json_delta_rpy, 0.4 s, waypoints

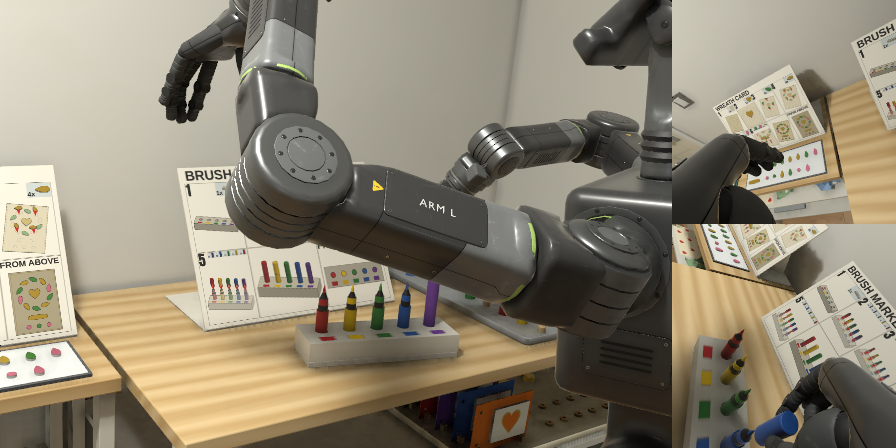R 430 -134 172, 3 2 -100, 93 36 4, 5, tips 15 34 124, 16 63 125, 6 45 63, -10 42 56, -22 42 51. L 500 282 418, 0 0 -100, -100 0 0, 96, tips 15 12 123, 21 -106 124, 4 -106 125, -13 -107 122, -28 -104 102. Base. Camera -176 999 543, 55 -80 -25, -81 -58 8

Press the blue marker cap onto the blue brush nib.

{"right": {"position": {"x": 0.0, "y": 11.6, "z": -5.9}, "rotation": {"roll": 0.2, "pitch": -0.1, "yaw": -1.6}, "grip": 0.00, "thumb": {"thumb_x": 1.6, "thumb_y": 17.3, "thumb_z": -6.3}, "index": {"index_x": 2.4, "index_y": -18.4, "index_z": -6.2}, "middle": {"middle_x": 0.0, "middle_y": -0.5, "middle_z": 0.7}, "ring": {"ring_x": -0.1, "ring_y": 0.2, "ring_z": -0.3}, "little": {"little_x": 0.5, "little_y": -0.4, "little_z": 0.4}}, "left": {"position": {"x": -0.6, "y": -0.3, "z": 0.0}}, "base": {"forward": 0.1, "left": 0.0, "turn_left": 0.0}}
